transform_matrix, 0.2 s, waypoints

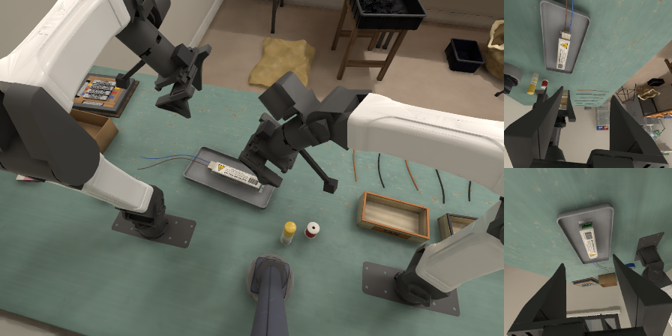R 220 48 933, 10 53 -84, -98 17 -1, 75. L 296 248 1025, 11 -55 -83, 99 -1 14, 75. Camera -94 16 1450, 50 12 -86, 23 -97 0
right matrix: -0.140 -0.985 0.102 0.220 -0.829 0.173 0.532 0.048 -0.541 -0.010 -0.841 0.933; gripper: 0.075
left matrix: 0.080 0.990 0.113 0.296 0.837 -0.005 -0.547 0.248 -0.541 0.138 -0.830 1.025; gripper: 0.075

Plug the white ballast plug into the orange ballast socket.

right matrix: -0.141 -0.985 0.102 0.219 -0.830 0.174 0.530 0.048 -0.539 -0.010 -0.842 0.937
left matrix: 0.079 0.991 0.112 0.296 0.837 -0.005 -0.547 0.248 -0.541 0.137 -0.830 1.024
